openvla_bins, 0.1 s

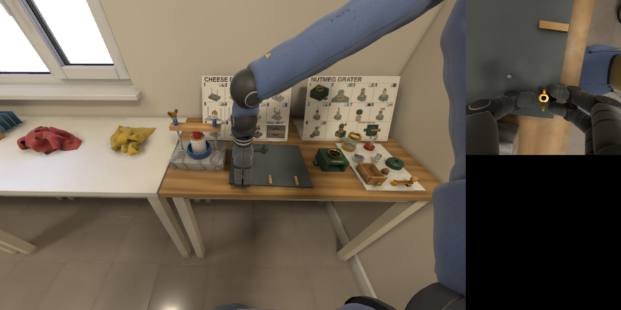R 33 89 666, 0 73 68, 0 68 -73, 21, tips 0 -24 159, 15 20 160, -15 19 160. Base. Head -6 42. Camera 1349, 0 -74 -68

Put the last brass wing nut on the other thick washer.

128 128 128 128 128 128 22 128 129 128 128 127 128 128 127 128 128 128 128 128 128
